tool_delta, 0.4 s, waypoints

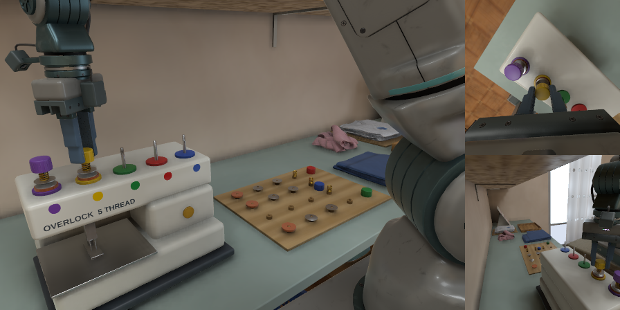R -246 164 483, 0 100 0, 13 0 99, 27. Base. Camera 418, -1 34 94, 100 2 0

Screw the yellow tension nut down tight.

R500500501500500501513 B500500500
